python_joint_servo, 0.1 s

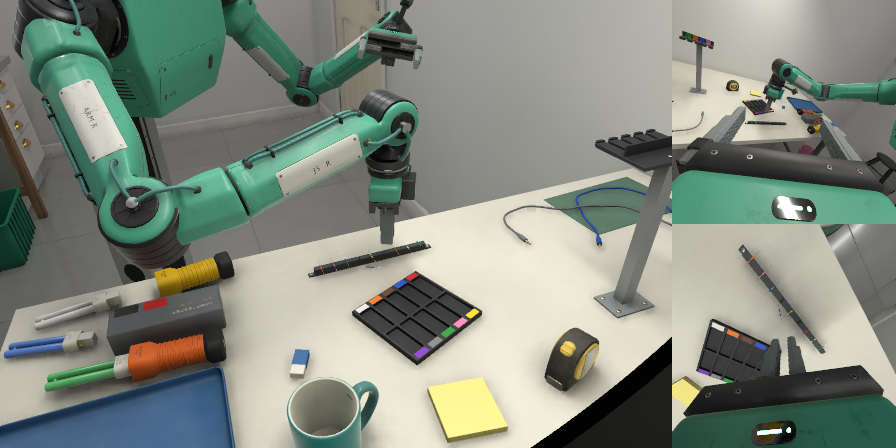R joints 52 35 -53 94 60 -102 39, 612 -222 75, -1 0 -100, -11 99 0, 12. L joints 19 34 -9 113 110 -66 140, 535 151 277, 15 -99 -7, -97 -16 20, 110. Torso joints 656. Camera 762 -899 542, -28 79 -54, 95 30 -6
right.servo_j([0.900, 0.615, -0.932, 1.638, 1.043, -1.788, 0.682])
right.gripper.move(0.012)
left.servo_j([0.340, 0.588, -0.151, 1.971, 1.927, -1.156, 2.441])
left.gripper.move(0.110)
torso.move(0.656)

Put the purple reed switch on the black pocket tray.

right.servo_j([0.871, 0.628, -0.938, 1.646, 1.035, -1.755, 0.654])
